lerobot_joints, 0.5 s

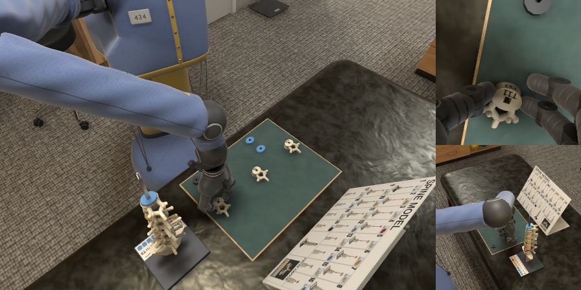R joints 111 18 -127 110 -54 9 59, 692 -33 707, -1 2 -100, -48 87 2, 32, tips 0 -27 178, 15 31 178, -15 24 180. Torso joints 521. Base. Camera 1097 -186 1551, -56 23 -79, 41 91 -3
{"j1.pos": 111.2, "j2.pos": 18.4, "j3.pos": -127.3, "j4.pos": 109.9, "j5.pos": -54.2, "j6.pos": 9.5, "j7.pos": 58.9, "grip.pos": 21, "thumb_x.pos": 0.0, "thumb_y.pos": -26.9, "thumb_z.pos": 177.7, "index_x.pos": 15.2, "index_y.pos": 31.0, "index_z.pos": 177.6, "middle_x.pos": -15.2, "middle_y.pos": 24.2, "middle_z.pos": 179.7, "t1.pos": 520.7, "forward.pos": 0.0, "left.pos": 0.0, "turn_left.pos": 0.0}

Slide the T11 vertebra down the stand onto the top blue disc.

{"j1.pos": 112.4, "j2.pos": 18.7, "j3.pos": -126.5, "j4.pos": 110.4, "j5.pos": -55.1, "j6.pos": 10.6, "j7.pos": 59.1, "grip.pos": 11, "thumb_x.pos": 0.0, "thumb_y.pos": -19.8, "thumb_z.pos": 174.9, "index_x.pos": 15.2, "index_y.pos": 30.8, "index_z.pos": 177.7, "middle_x.pos": -15.2, "middle_y.pos": 17.0, "middle_z.pos": 178.1, "t1.pos": 520.7, "forward.pos": 0.0, "left.pos": 0.0, "turn_left.pos": 0.0}
